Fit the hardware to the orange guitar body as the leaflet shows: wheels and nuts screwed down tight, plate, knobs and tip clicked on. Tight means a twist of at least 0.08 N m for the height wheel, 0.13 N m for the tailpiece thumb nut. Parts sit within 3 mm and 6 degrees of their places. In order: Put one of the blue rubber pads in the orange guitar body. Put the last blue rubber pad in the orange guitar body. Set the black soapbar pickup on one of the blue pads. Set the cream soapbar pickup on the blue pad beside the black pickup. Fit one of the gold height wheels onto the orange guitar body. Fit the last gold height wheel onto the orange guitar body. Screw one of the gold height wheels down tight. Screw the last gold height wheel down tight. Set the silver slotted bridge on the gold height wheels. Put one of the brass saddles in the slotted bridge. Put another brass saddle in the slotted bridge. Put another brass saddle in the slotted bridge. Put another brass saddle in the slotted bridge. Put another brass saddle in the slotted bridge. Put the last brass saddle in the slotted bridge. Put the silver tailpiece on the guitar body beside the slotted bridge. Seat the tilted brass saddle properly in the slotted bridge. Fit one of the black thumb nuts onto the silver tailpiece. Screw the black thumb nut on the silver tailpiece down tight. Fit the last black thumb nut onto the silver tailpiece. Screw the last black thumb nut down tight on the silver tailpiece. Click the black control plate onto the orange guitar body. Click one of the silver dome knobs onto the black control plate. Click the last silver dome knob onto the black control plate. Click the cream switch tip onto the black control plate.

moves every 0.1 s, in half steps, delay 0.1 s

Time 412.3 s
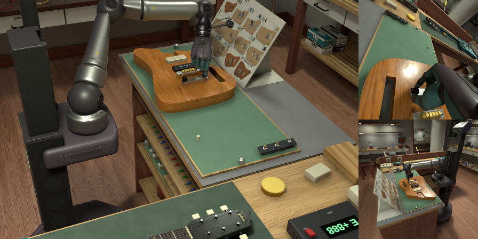C535 R528721638501600499487499401005t514533624i516560626m506545563r490543556l478542551e440664647

R498498498500514504500
hold
hold
R498498498500494500500
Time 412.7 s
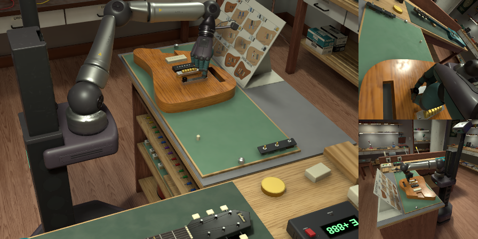C535 R528721638500600499476498403005t515533624i516560626m506545563r490543556l478542551e446667648

R498494498502458500500t501504499i500496499
R498490498502416500500t500499500i500501500
R498490498502382500500t500497500i500502500
R498492498500368500500t499495500i500503500
